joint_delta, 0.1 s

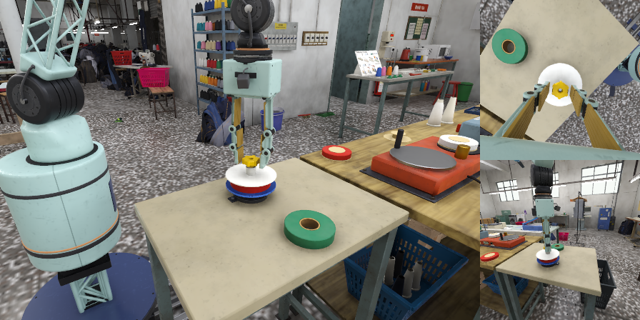R joints 45 24 122 0 33 -78, 455 -429 118, 0 0 -100, -53 85 0, 58. Torso joints 23. Camera 71 -983 402, 49 77 -40, 85 -53 0

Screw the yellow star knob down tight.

R500500500500501301500
